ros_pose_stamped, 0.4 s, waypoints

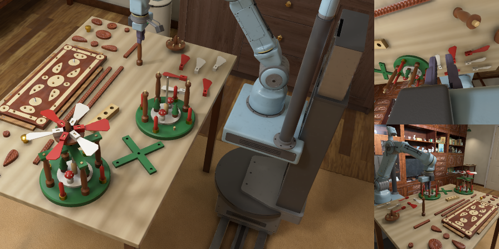R 581 139 180, 0 0 -100, 0 -100 0, 16. Base. Camera -42 1494 1163, 20 -69 -69, -93 -35 8
pose: {position: {x: 0.5815, y: 0.1395, z: 0.1801}, orientation: {x: -1.000, y: 0.001, z: 0.001, w: 0.001}}
gripper: {position: 0.0165}
base: {forward: 0.0000, left: 0.0000, turn_left: 0.000}

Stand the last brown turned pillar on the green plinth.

pose: {position: {x: 0.6181, y: 0.0702, z: 0.1734}, orientation: {x: -1.000, y: 0.001, z: -0.001, w: 0.000}}
base: {forward: 0.0000, left: 0.0001, turn_left: 0.000}
